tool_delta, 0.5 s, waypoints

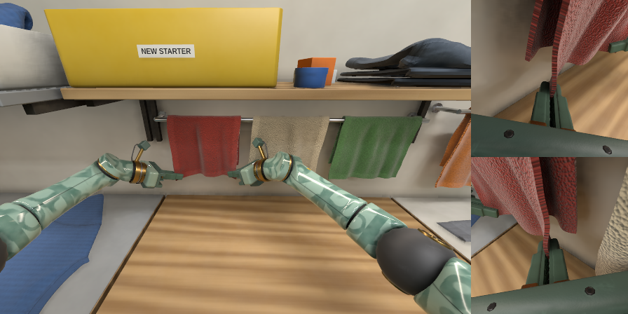R -11 316 567, -70 41 58, 64 1 76, 3. L -201 328 571, 71 42 57, 63 -1 -78, 3. Base. Head 0 24. Camera 462, 0 41 91, 100 0 0

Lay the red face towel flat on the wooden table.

R496486488502499502497 L498514487498499499497
